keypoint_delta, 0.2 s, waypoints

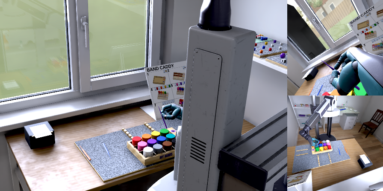R 99 828 1605, -94 24 -24, -27 -9 96, 0, tips 17 39 104, 19 54 103, 7 34 79, -8 30 72, -17 31 64. Base. Camera 1000, 1 41 91, 100 -3 0

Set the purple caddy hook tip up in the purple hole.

R542527533490450507492451507t500501499i500499500m500500500r500500499l500500501 B500500500
